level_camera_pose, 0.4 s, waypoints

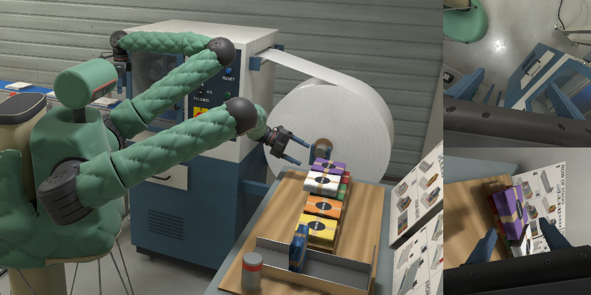R 351 709 1679, 88 31 -37, 28 -95 -12, 75. L -426 554 2011, 0 100 0, -3 0 100, 110. Base. Camera 837, 2 38 92, 100 -4 0
R588677670588531463528405488075 L393639753500600500497500600110 B500500500

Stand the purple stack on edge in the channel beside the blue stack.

R598684665591514461513401495075 L394639753500600500497500600110
